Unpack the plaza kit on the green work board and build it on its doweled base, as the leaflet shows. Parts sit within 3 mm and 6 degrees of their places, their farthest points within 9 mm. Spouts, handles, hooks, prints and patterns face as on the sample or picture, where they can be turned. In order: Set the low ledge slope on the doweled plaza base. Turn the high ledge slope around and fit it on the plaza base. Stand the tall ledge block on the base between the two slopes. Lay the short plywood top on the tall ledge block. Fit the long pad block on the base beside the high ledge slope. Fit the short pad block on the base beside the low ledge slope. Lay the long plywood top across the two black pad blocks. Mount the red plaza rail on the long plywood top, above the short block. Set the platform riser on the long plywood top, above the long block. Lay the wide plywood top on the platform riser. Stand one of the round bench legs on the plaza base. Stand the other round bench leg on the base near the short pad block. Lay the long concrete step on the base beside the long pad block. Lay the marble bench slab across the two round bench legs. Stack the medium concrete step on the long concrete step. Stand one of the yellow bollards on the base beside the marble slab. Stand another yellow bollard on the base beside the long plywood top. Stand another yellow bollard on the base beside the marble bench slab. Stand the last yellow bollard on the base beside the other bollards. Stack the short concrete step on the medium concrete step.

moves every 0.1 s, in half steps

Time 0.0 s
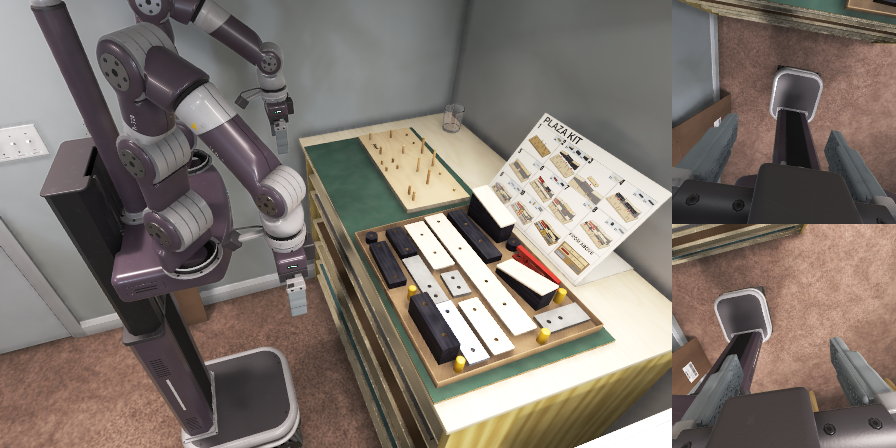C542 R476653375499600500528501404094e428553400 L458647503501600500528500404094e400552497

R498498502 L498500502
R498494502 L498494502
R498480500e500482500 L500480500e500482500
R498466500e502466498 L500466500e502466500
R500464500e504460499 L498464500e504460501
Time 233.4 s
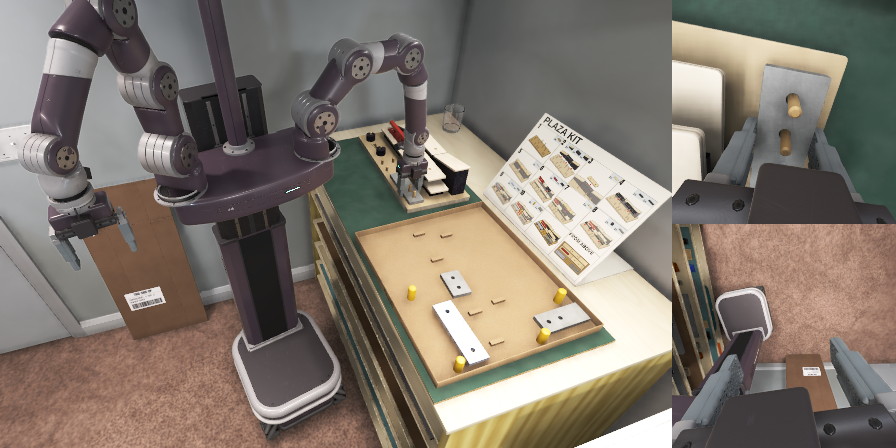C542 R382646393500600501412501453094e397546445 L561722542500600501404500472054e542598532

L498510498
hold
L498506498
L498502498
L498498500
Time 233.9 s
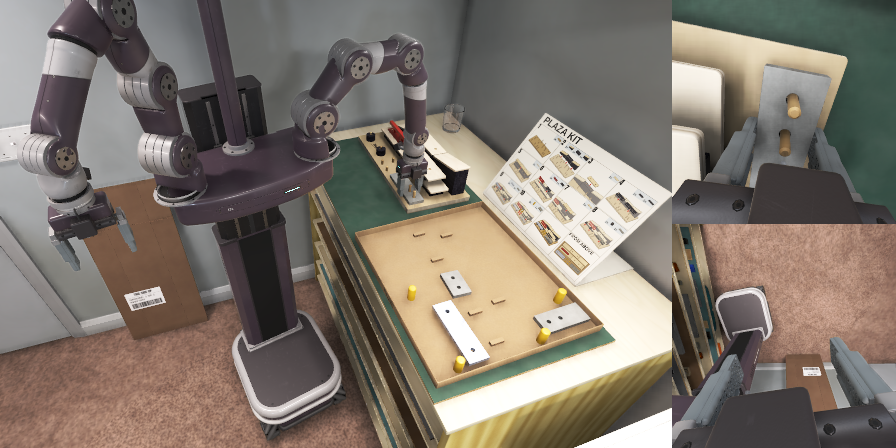C542 R382646393500600501412501453094e397546445 L561722542500600501404501472054e542598532

hold
hold
hold
L498496500
hold
hold
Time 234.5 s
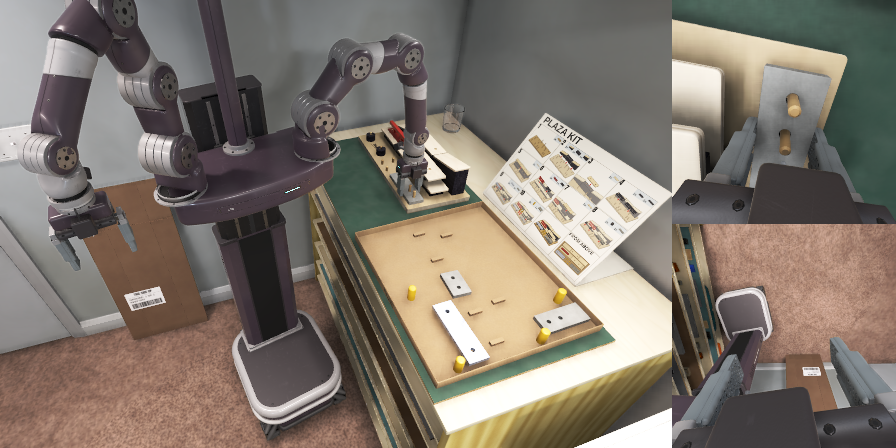C542 R383646393500600501412501453094e397546445 L560722542500600501404500472054e542598532

hold
L498498498500500500510
L498498498500500500507
hold
hold
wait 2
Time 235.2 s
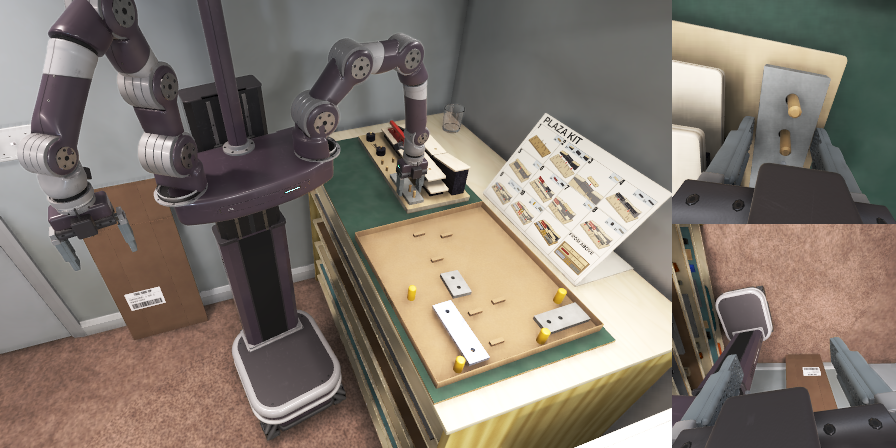C542 R383646393500600501412501453094e397546445 L561722542500600501404500472061e542598532

L498486500
L498470498500500498500
L498450498
L499434496
L502426486
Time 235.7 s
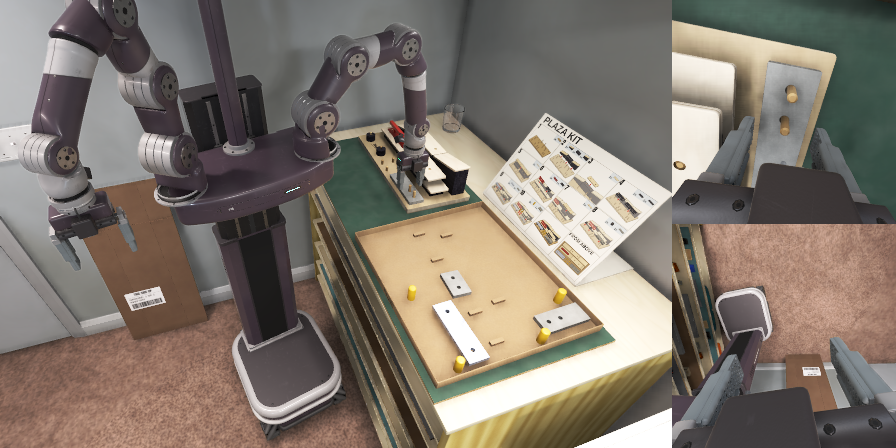C542 R383646393500600501412500453094e397546445 L560712541501600501404501472061e539589530

L506430471
L511452443
L515478415
L519498398498498500500
L522508392
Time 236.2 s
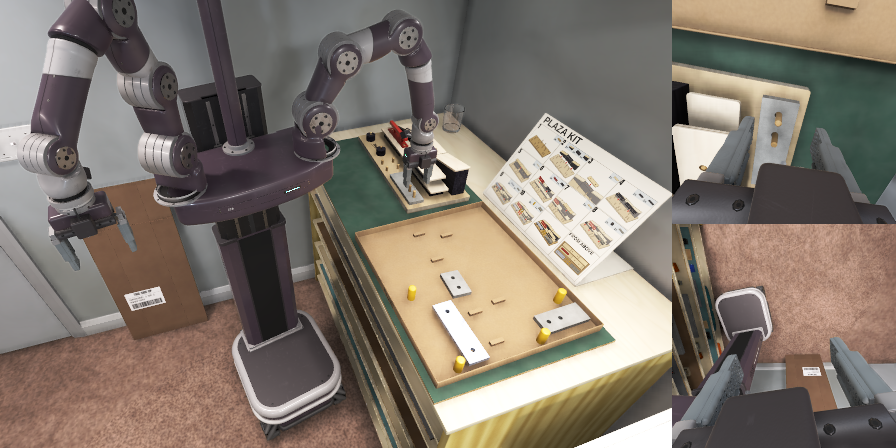C542 R382646393500600501412500453094e397546445 L563702528501600501404501472061e539580517

L522512390
L519512387
L517512387
L517512387
L515512387
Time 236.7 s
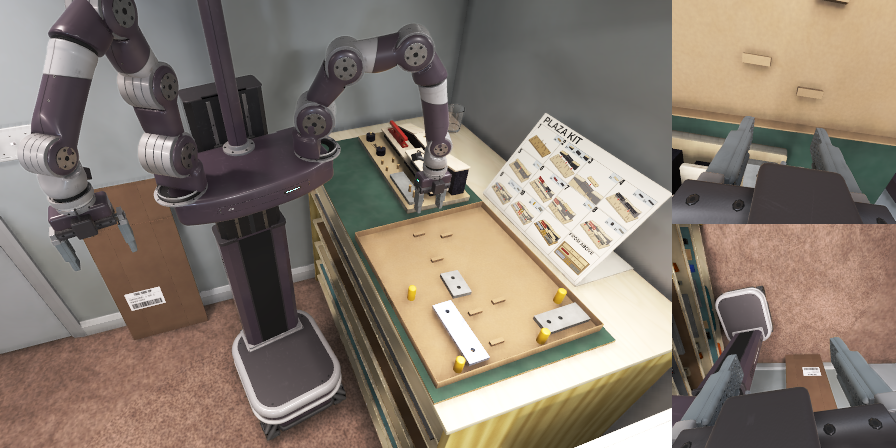C542 R383646393500600501412500453094e397546445 L569706496501600501404501471061e543583497

L515514387498498498500
L513514387
L511512386
L509512386
L507512388
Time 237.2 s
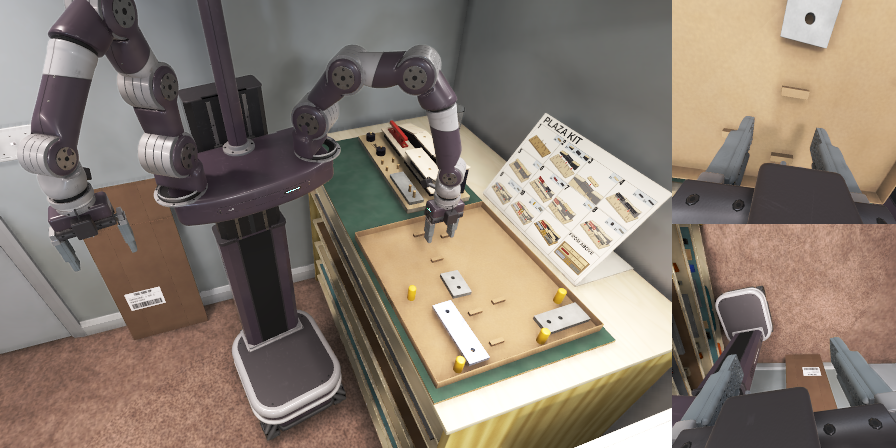C542 R383646393500600501412500453094e397546445 L572709466501600501405502470061e544589477

L505512388
L505512388498498500500
L503512387
L503512387
L501512387
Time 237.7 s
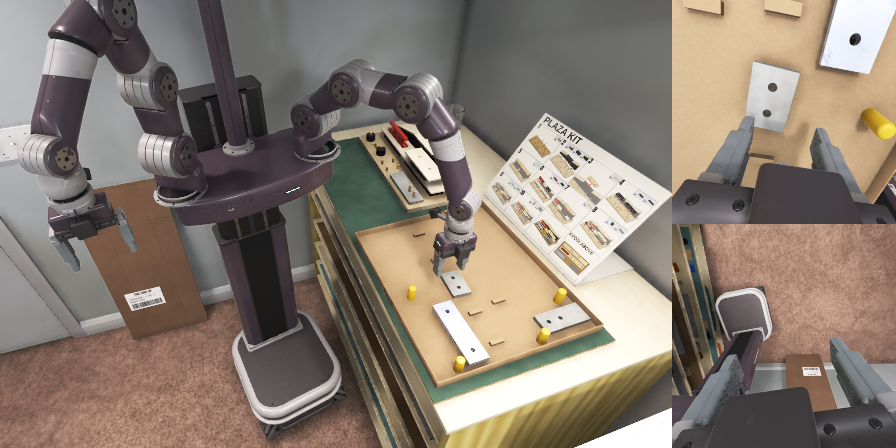C542 R383646393500600501412501453094e397546445 L573713437501600501405501469061e541598459

L499512387
L499510387
L498510389498498500500
L497510397
L496510409
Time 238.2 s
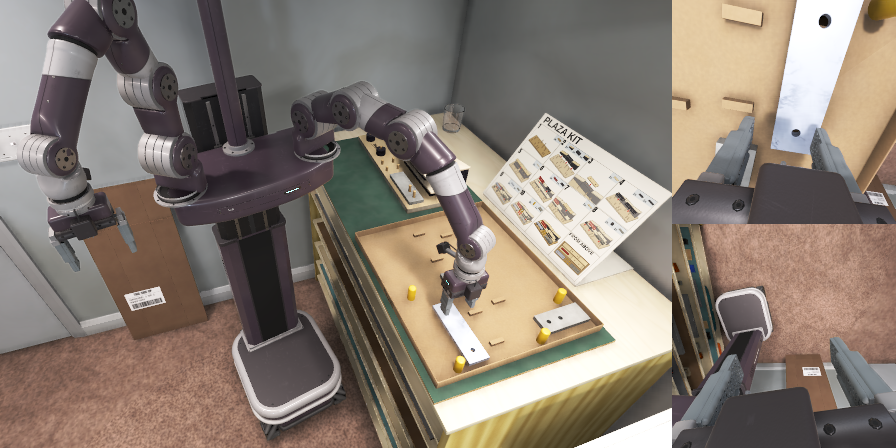C542 R383646392500600501412501453094e397546445 L573715408501600501405501468061e537612445

L497508433
L498504457
L500502482
hold
hold
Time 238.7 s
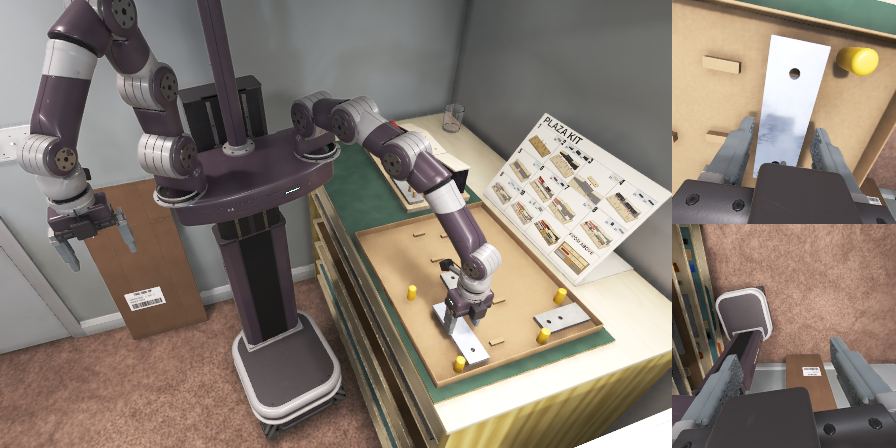C542 R382646393500600501412501453094e397546445 L573717397501600500405501468061e535620441

L498498502
hold
hold
L500510502
L500520502
L500526502
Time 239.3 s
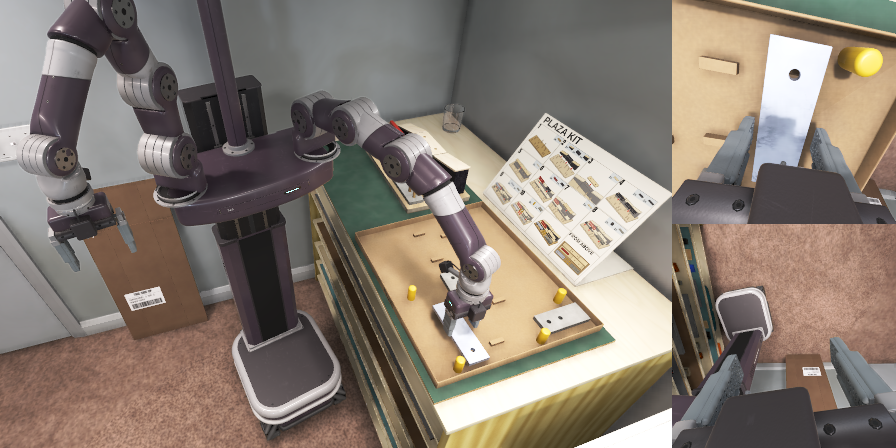C542 R382646393500600501412501453094e397546445 L573719398501600500405501468061e535622441

L500524500498500500500
L498518502
L500510502
hold
hold
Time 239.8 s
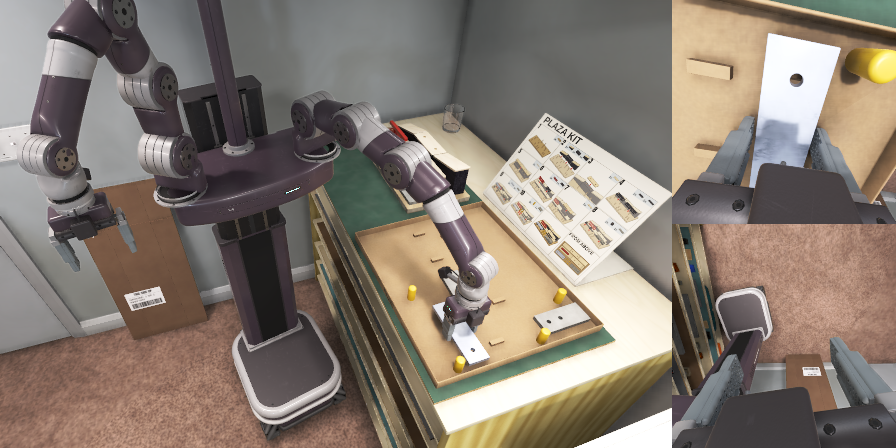C542 R382646393500600501412501453094e397546445 L573724397501600500405501468061e535626441

L498496502500500500460
L498498502500500500460
L498498502500500500460
L500498502500500500490
L500498502500500500490
L500498502500500500490
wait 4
L498498502
hold
hold
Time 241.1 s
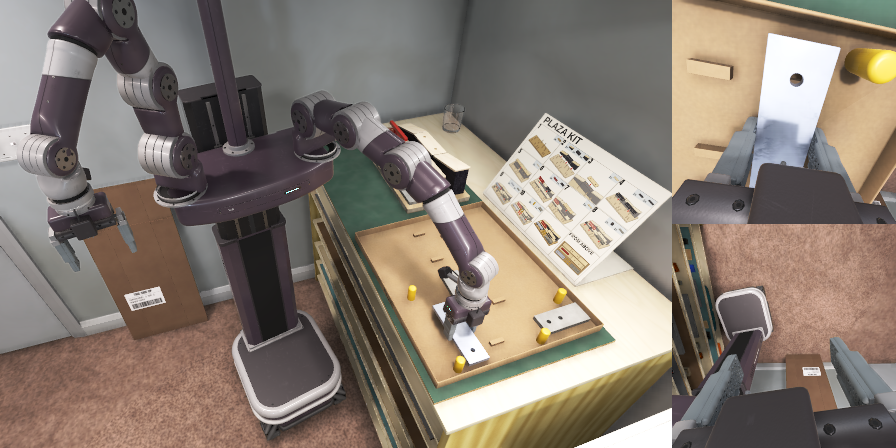C542 R382646393500600501412501453094e397546445 L573723397501600500405501468054e535626441

L500486502
L500470502
L500444502
L498430502
L498436502
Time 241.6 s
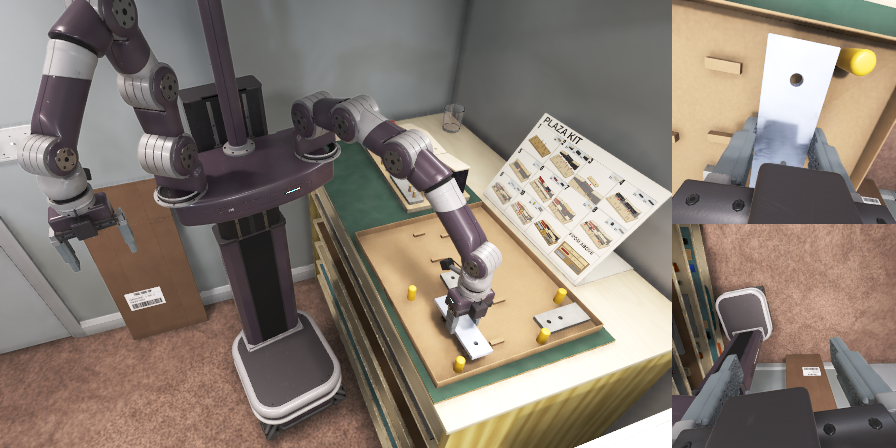C542 R383646392500600501412501453094e397546445 L573714397501600499405501468054e535617441

L498456502
L498478502
hold
hold
hold
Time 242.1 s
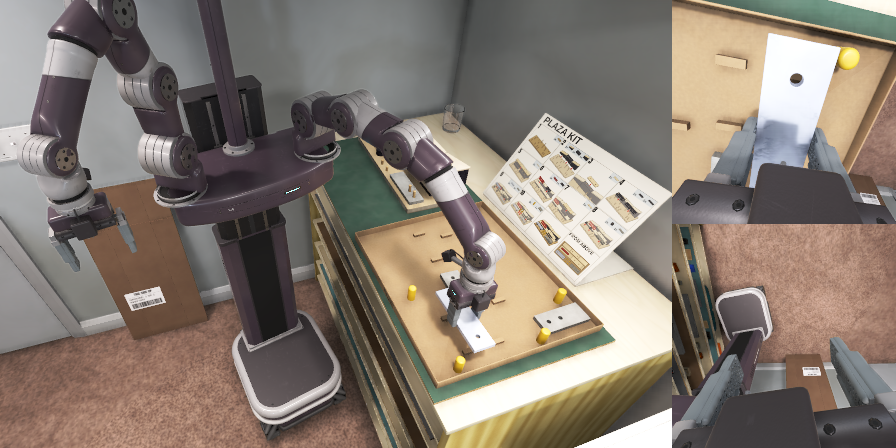C542 R383646392500600501412501453094e397546445 L573709397501600500405501468054e535613441

hold
hold
L497496504
L497496506
hold
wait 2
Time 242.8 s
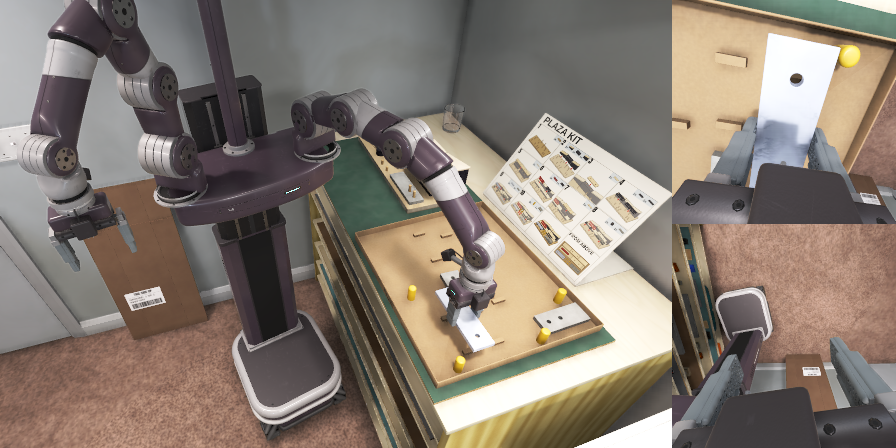C542 R383646393500600501412501453094e397546445 L572709398501600500405501468054e534612442

B496501500
B484503500
B470505500
B464506500
B470506500
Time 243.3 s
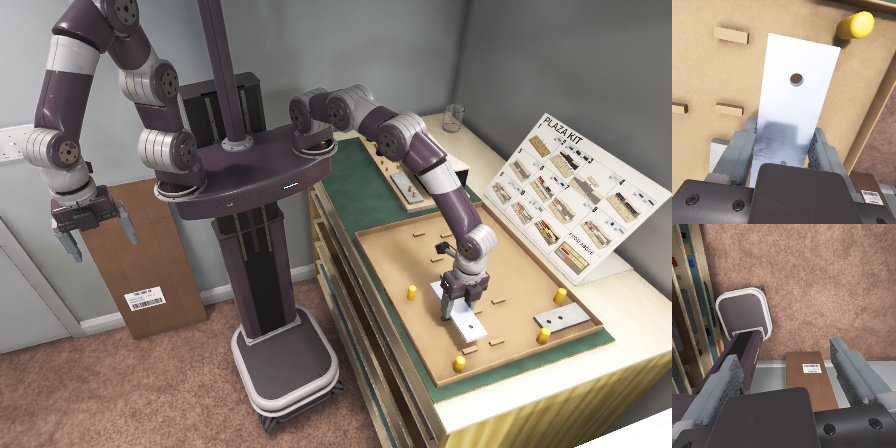C542 R379646402500600501412501453094e394546456 L569709407501600500405501468054e531611452

hold
hold
hold
hold
L498496500
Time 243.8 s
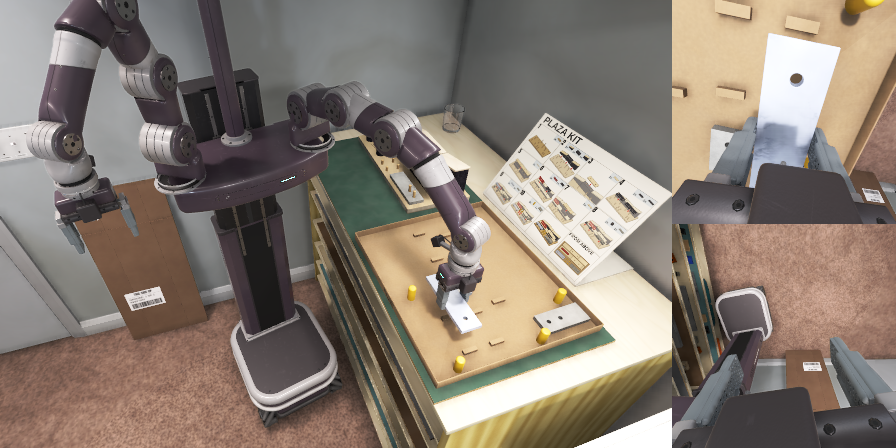C542 R379646405500600501412501453094e393546458 L569709410501600500405501468054e530613455

hold
hold
hold
hold
hold
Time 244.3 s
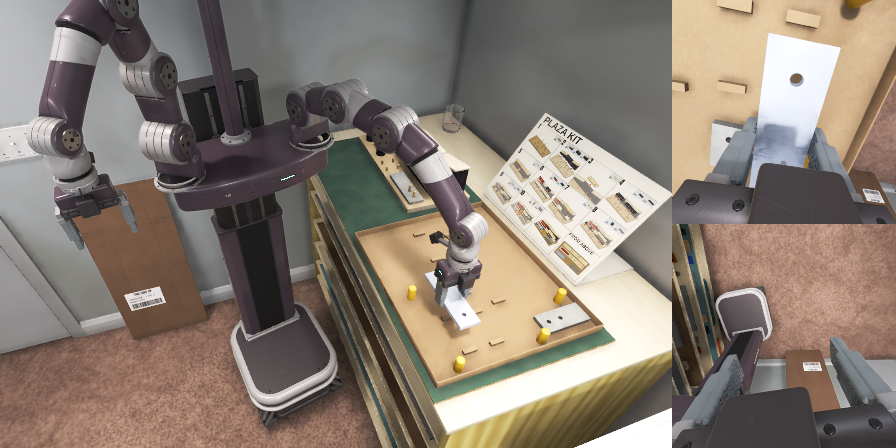C542 R378646407500600501412501453094e393546459 L568709412501600500405501468054e530613455

hold
L498494516
L497492536
L498490562
L499492585
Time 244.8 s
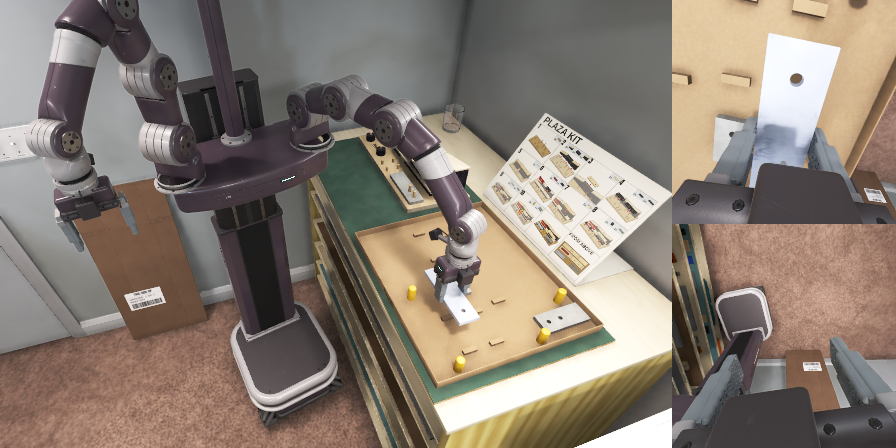C542 R378646406500600501412501453094e393546459 L568708417501600499405501468054e531607458

L499492601
L500490609
L499488613
L499490615502502500500
L499490615
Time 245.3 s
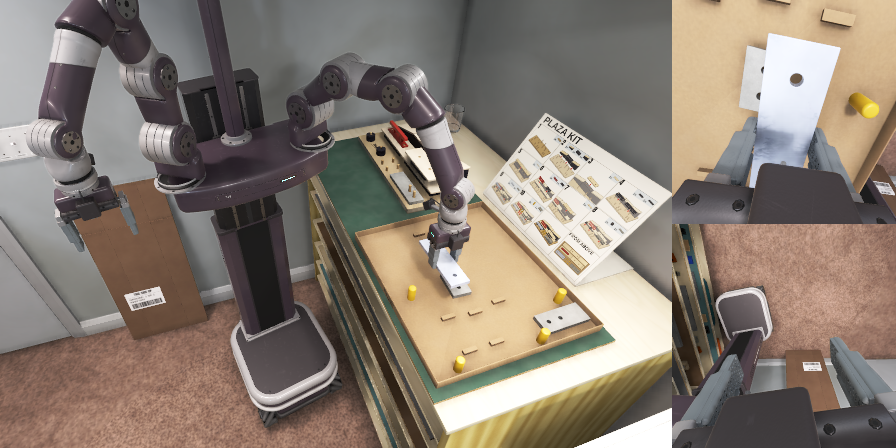C542 R378646406500600501412501453094e393546458 L569707445501600499405501469054e535594472

L499490615
L497490615
L495490614
L491490614
L489490614
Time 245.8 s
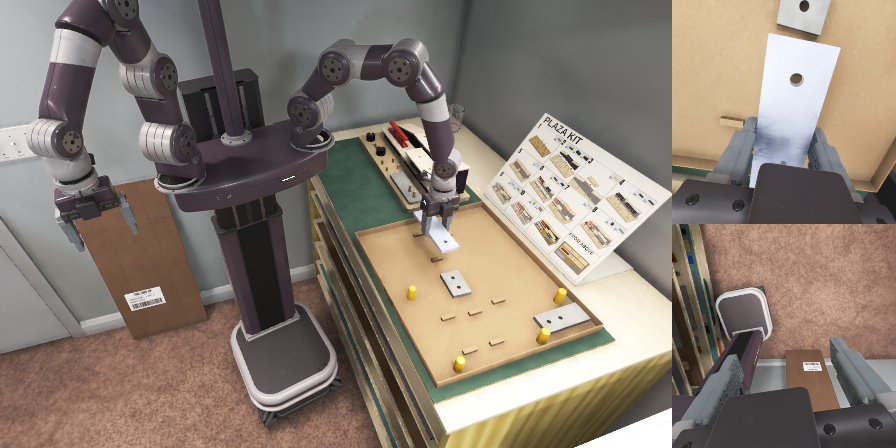C542 R378646406500600501412501453094e393546458 L569705475501600499405501469054e537586489

L489490614
L489490614
L489490614502502500500
L489490614
L489490614
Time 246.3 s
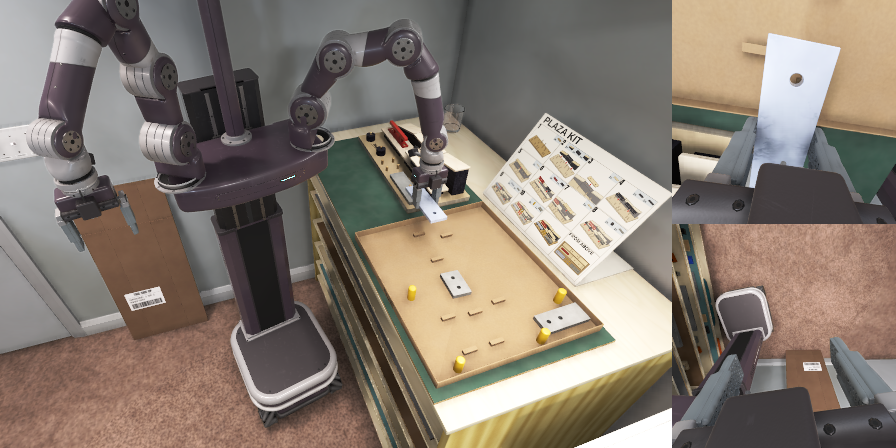C542 R378646406500600501412501453094e393546458 L566703504501600499405501470054e538582508

L487490613
L485490615
L483490613
L481490613
L477490612
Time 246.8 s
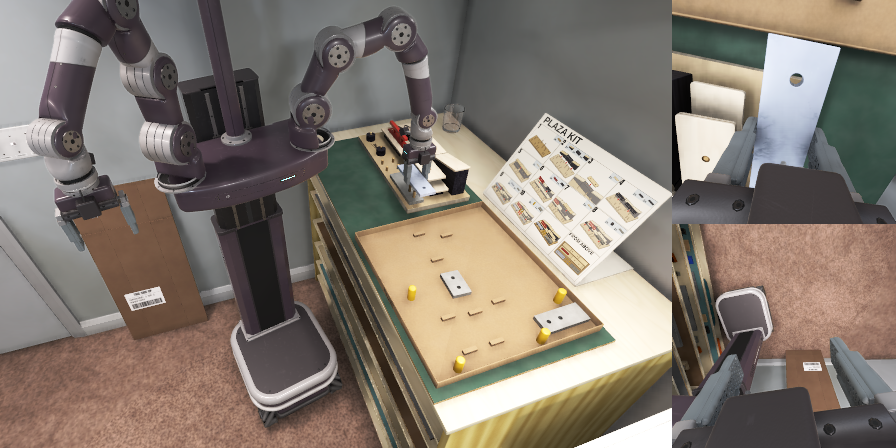C542 R378646406500600501412501453094e393546458 L563701534501600500405501470054e535580528

L475492612502502500500
L475494612
L474496609
L470498609
L470498609
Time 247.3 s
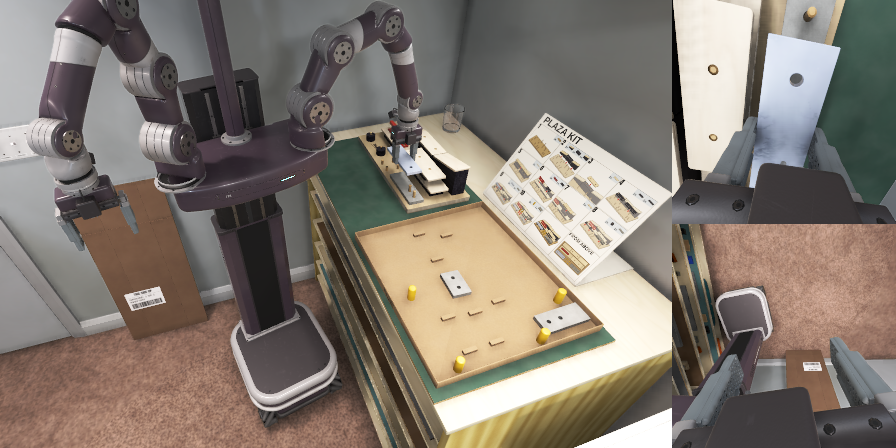C542 R378646406500600501412501453094e393546458 L556701563501600500404501471054e528581546

L469498611
L468500609
L466504608
L464510606
L464514606502502500500
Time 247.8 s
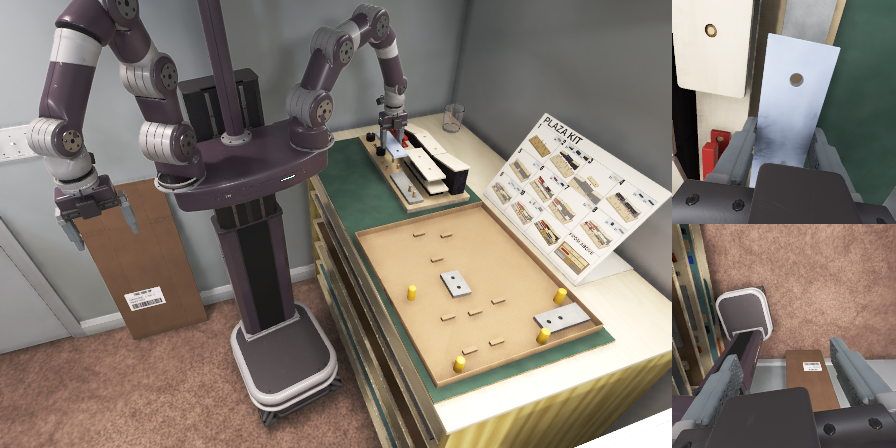C542 R378646406500600501412501453094e393546458 L547702592501600500404501471054e521587562

L462516606
L464518604
L467520597
L471522583
L479520556
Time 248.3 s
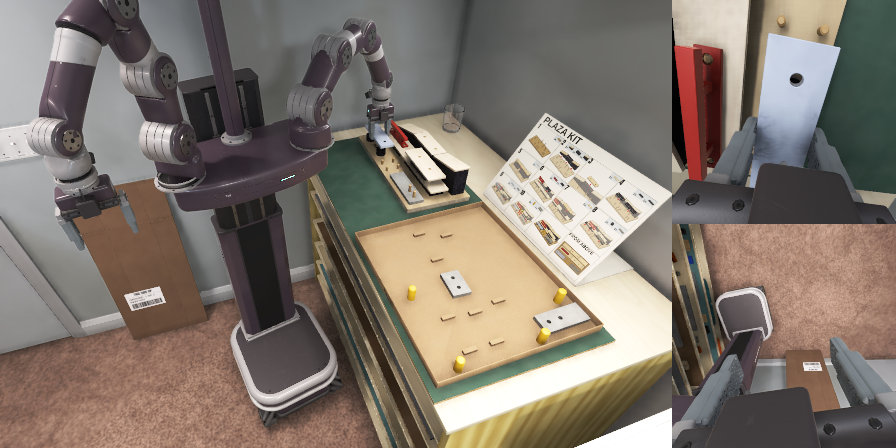C542 R378646407500600501412501453094e393546458 L538708618500600500404500472054e514600576

L488518531
L494510511
hold
hold
hold
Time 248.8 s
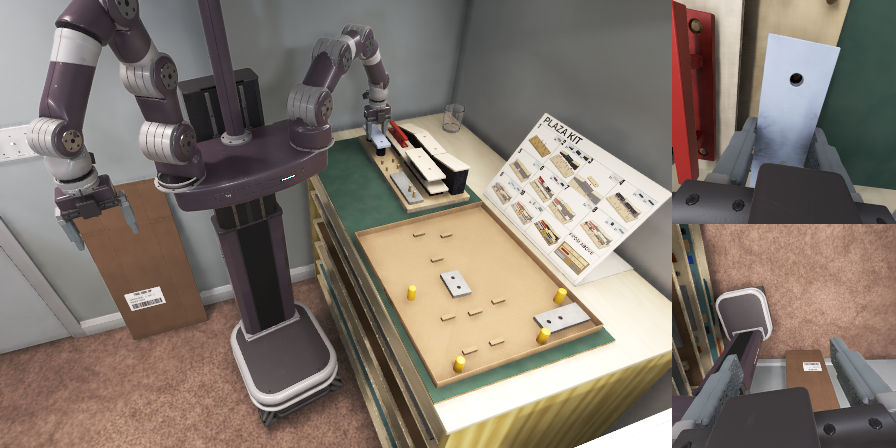C542 R378646406500600501412501453094e393546458 L537711622500600501404501472054e513604578

hold
hold
L501496496
L501496494
L501496494
hold
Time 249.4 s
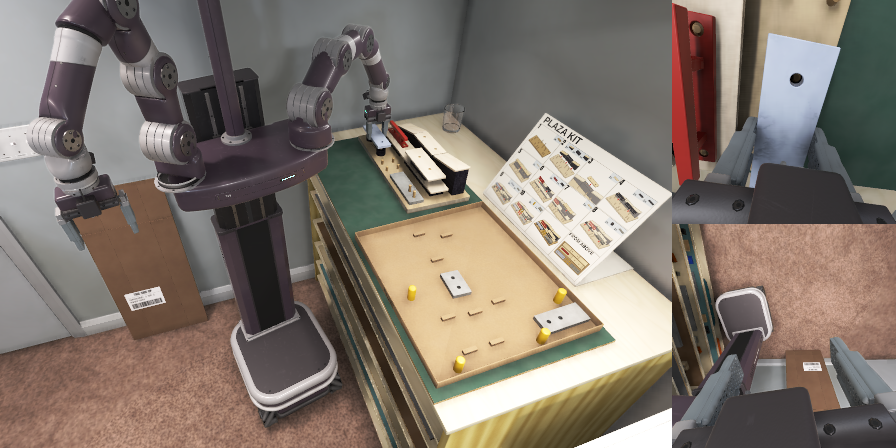C542 R378646407500600501412500453094e393546458 L537711622500600501404501472054e514604578

hold
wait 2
L498500498
L498504498
L496506499500500502500
L498504500
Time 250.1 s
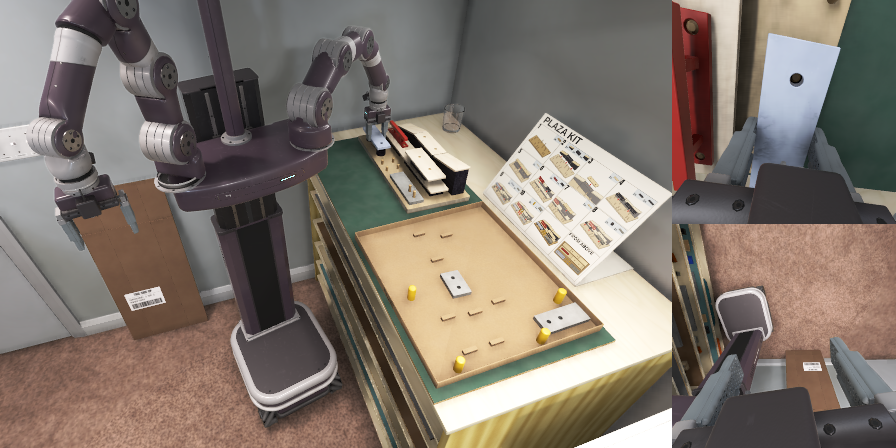C542 R378646407500600501412501453094e393546458 L537712622500600501404500472054e514605579

L498504498
L499506496
L499506496
L498506498
L498506498
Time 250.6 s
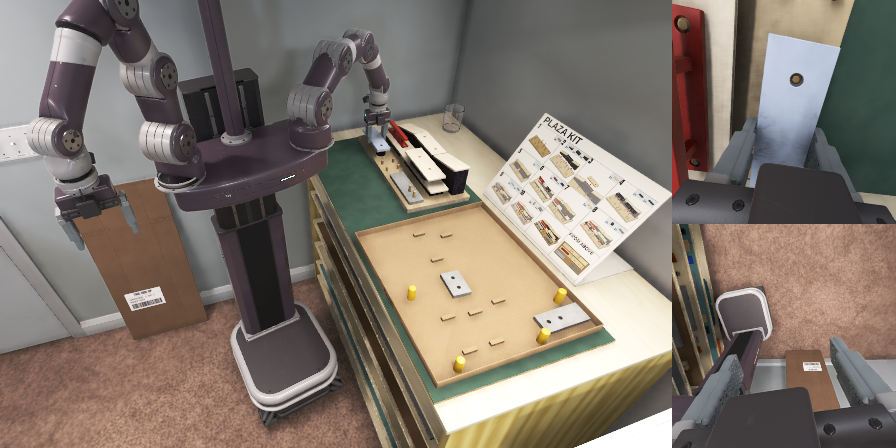C542 R378646407500600501412501453094e393546458 L537715622499600500404500472054e514607579

L498506498
L500506498
L500506498
L499510496
hold
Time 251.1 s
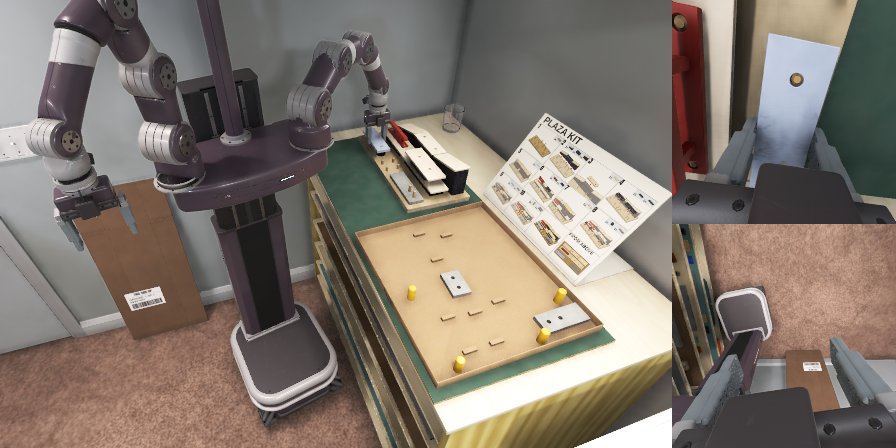C542 R378646406500600501412501453094e393546458 L537716622500600501404500472054e514609579

L499506496
L499500496
L499496496
hold
hold
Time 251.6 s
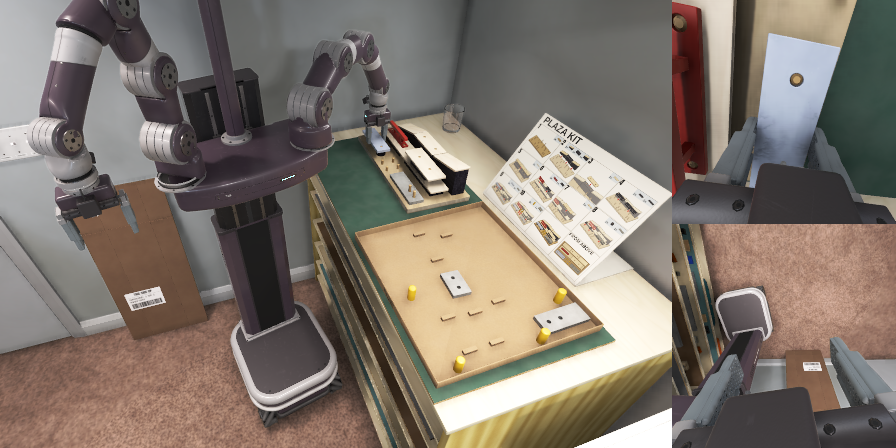C542 R378646407500600501412500453094e393546458 L537716622500600501404500472054e514608579

L499498496500500500510
L499498496500500500507
hold
L500498498
hold
hold
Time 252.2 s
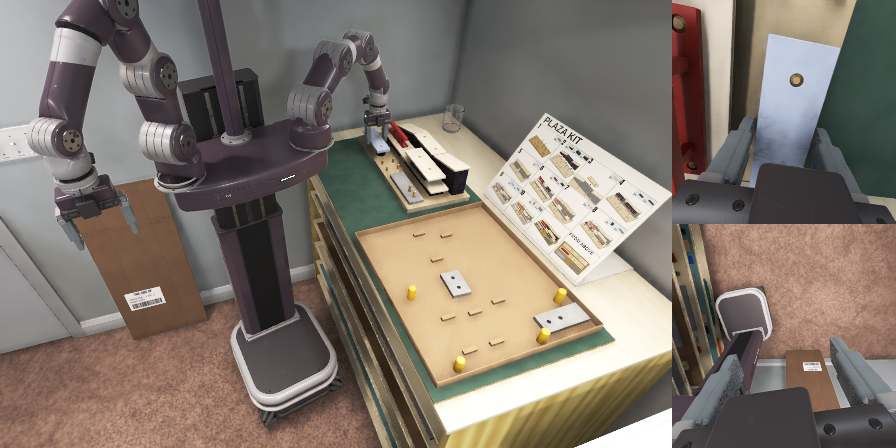C542 R378646407500600501412501453094e393546458 L537716622499600500404500472061e514608579

hold
hold
L498484498
L498468498
L498446498
L499434496
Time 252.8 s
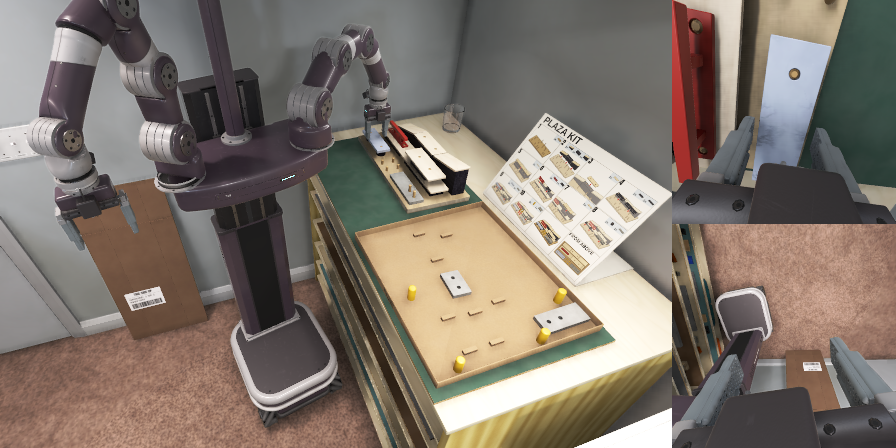C542 R378646407500600501412500453094e393546458 L537708622500600501404500472061e513603578

L501440496
L501458496
L500478498500500500500
hold
hold
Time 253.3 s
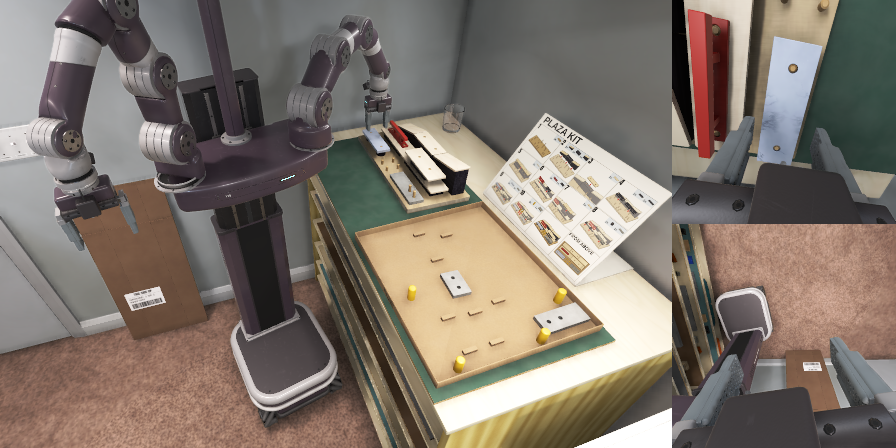C542 R378646406500600501412501453094e393546458 L537701622500600501404500472061e513597576

hold
hold
B505499500
B516497500
B528495501
B539493501
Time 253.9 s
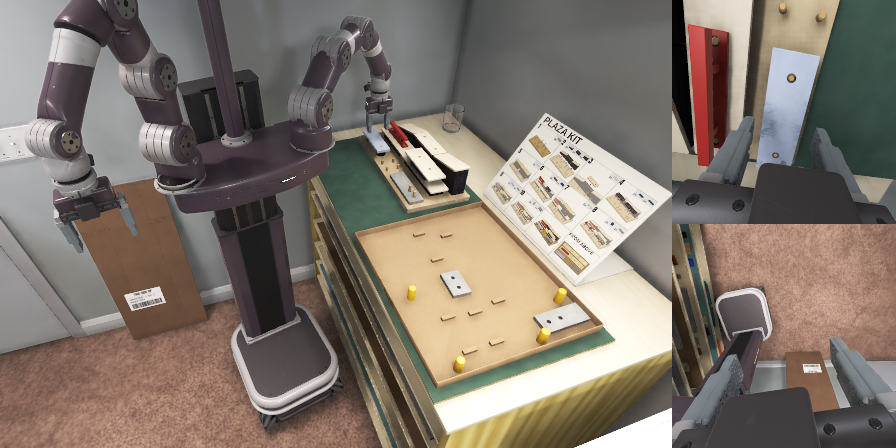C542 R380645402500600500412500453094e395546452 L538701618500600500404500472061e514596570

L502494486 B548492501
B556490501
B562489501
B565488501
B566489501
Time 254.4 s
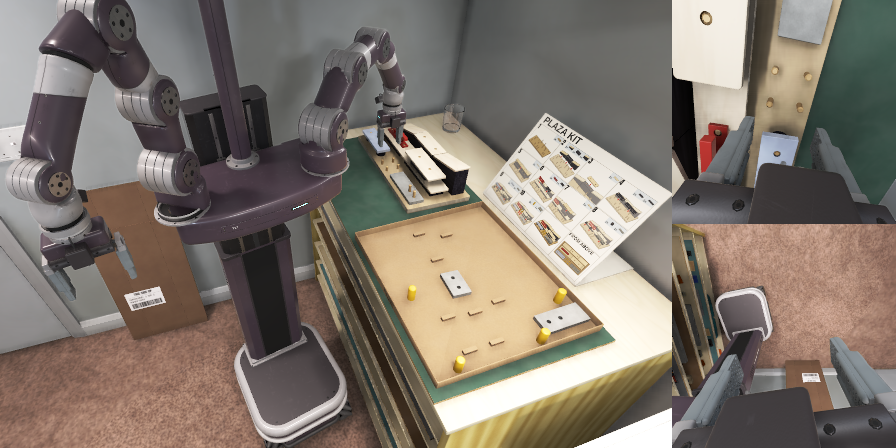C542 R390646372500600501412501452094e404546424 L548701588500600501404500472061e523597542

B566489501
B564489501
B559489501
B553491501
B544492501
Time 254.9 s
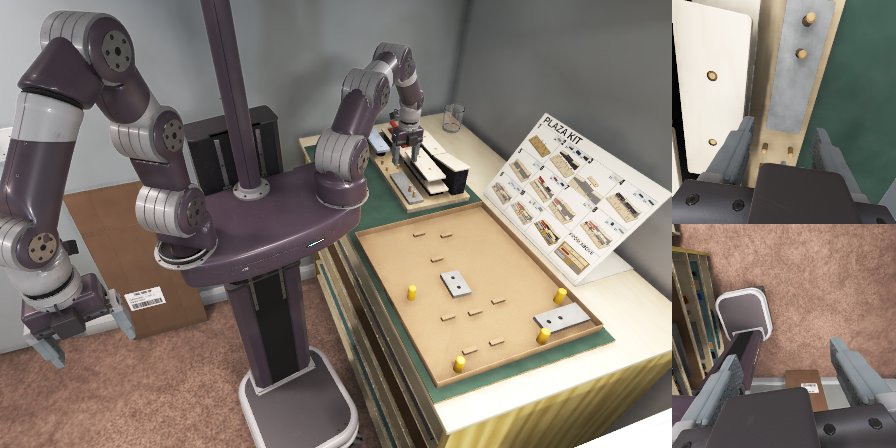C542 R401646340500600501412501452094e415546393 L558701557500600501404500471061e534597512

B534494501
B523496501
B512498500
hold
hold
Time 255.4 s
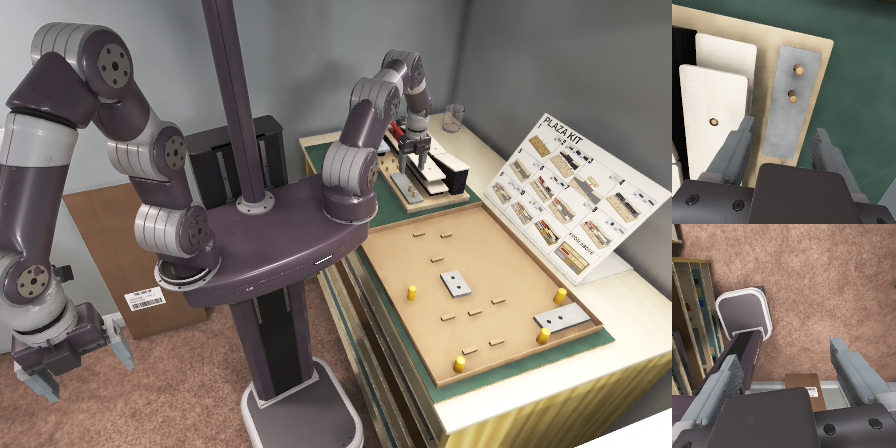C542 R405646329500600501412501452094e419546382 L561701546500600501404500471061e537597501

hold
hold
hold
hold
B503500499
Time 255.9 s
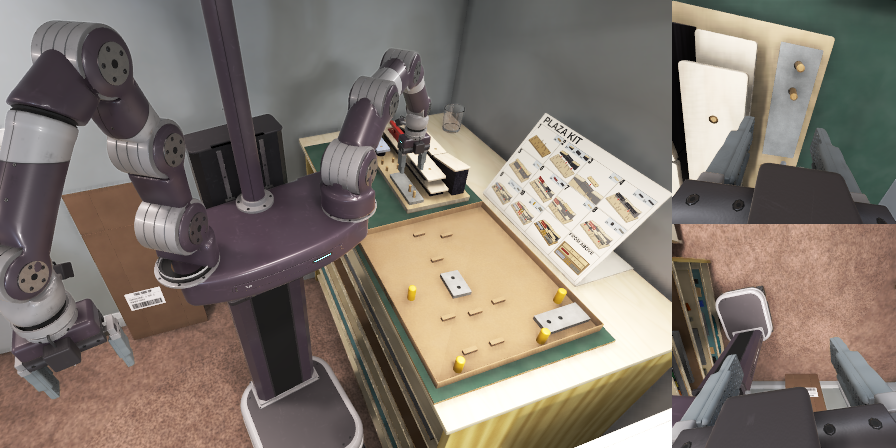C542 R404646330500600501412501452094e419546382 L561701547500600501404500471061e537597501

B508501498
B510501497
hold
hold
hold
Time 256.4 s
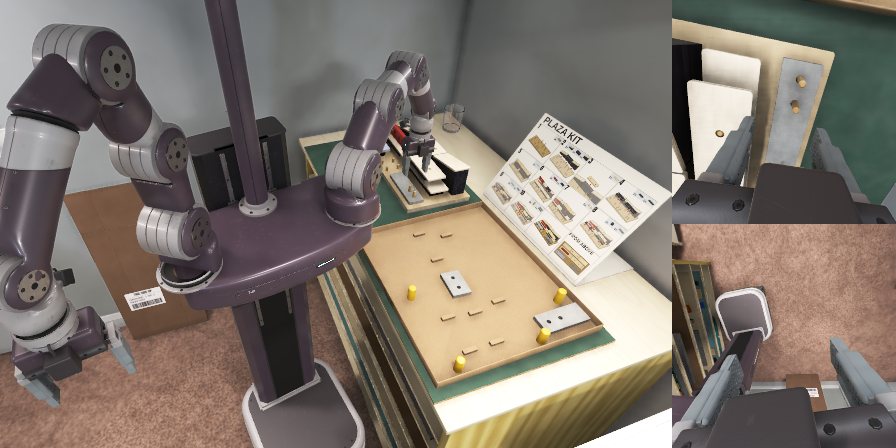C542 R406646327500600501412500452094e420546380 L564701543499600501404500472061e539597498

hold
hold
hold
hold
L506498485500496500500
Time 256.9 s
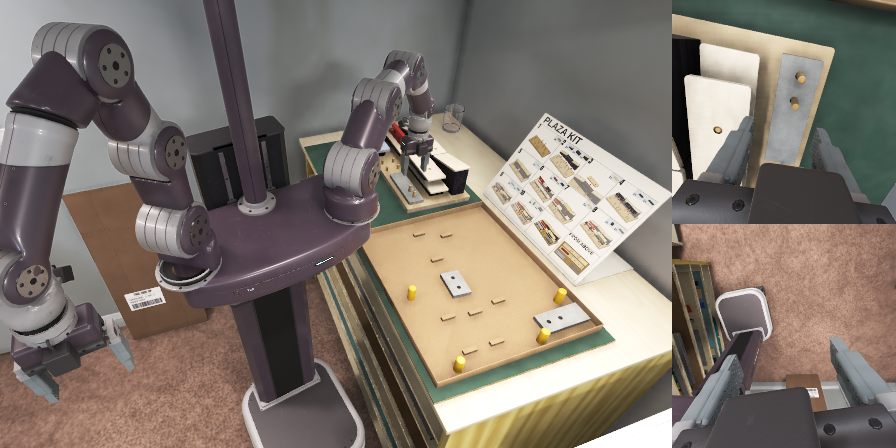C542 R405646328500600501412501452094e420546380 L563701544500600501404500472061e539597499

L512500473500492500500
L524502453500486500500
L535504432500478500500
L546506413502472500500
L551508400500468500500
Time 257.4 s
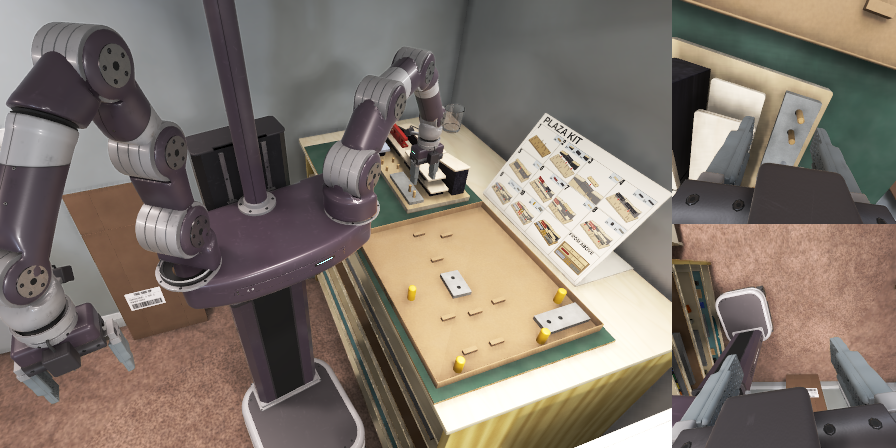C542 R405646328500600501412500452094e420546380 L570702531500600501410500457061e545593492

L554508396500466498500
L554510398500466498500
L554510398498468500500
L554512396498468500500
L554512398498466500500
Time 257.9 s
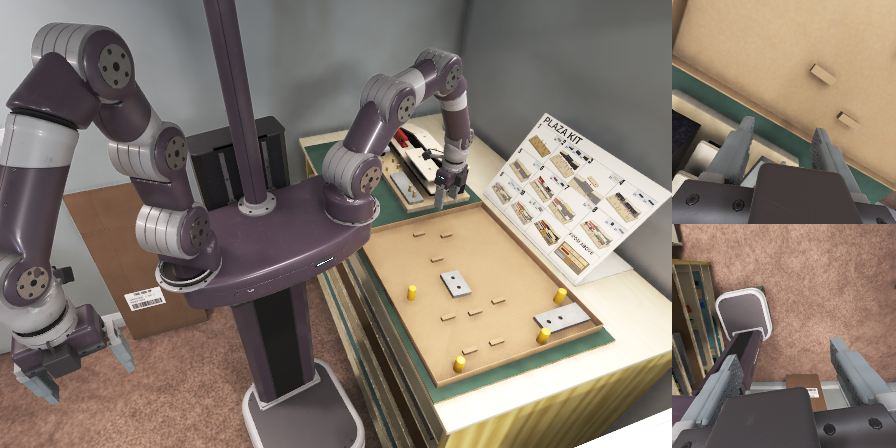C542 R405646328500600501412500452094e420546380 L584705507500600501425501434061e556590478

L552512398498466500500
L554510398498466498500
L556510396500466498500
L554512398498466500500
L554512398498468500500
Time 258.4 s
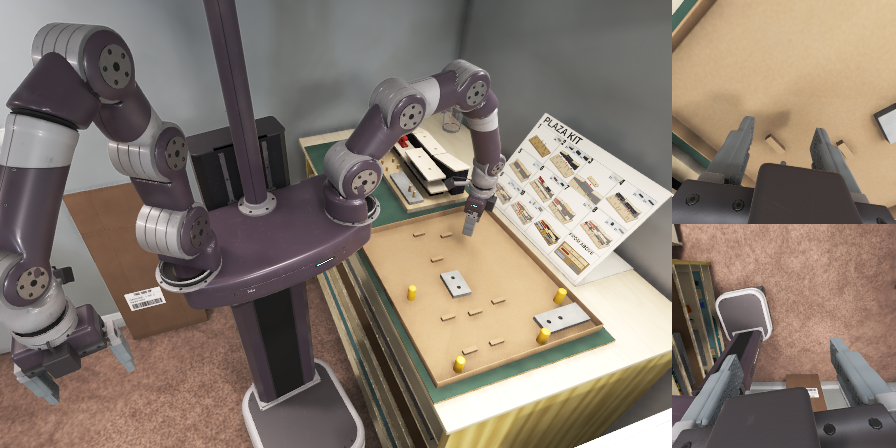C542 R406646328500600501412500452094e420546380 L599709477500600501451501413061e567592462

L554512398498468498500
L554512398498466498500
L554512398498466498500
L556510398498466500500
L556510398498466500500
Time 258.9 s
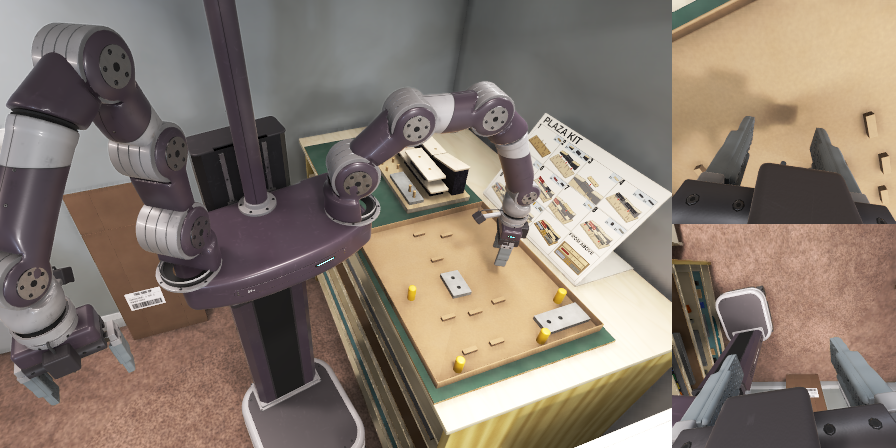C542 R406646328500600501412501452094e420546380 L614712451500600501480501402061e575597445

L553512400498468498500
L553512400498468498500
L554510398498466498500
L554510398500466498500
L553512400500468500500
